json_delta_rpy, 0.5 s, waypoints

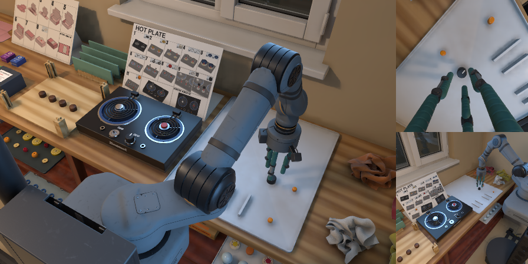R 553 -171 64, 0 0 -100, -100 0 0, 46. Base. Camera -228 -316 982, 62 35 -70, 50 -87 1

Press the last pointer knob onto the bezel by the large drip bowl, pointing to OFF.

{"arm": {"position": {"x": 0.3, "y": 0.2, "z": -4.6}, "rotation": {"roll": -0.2, "pitch": -0.1, "yaw": 0.0}}}
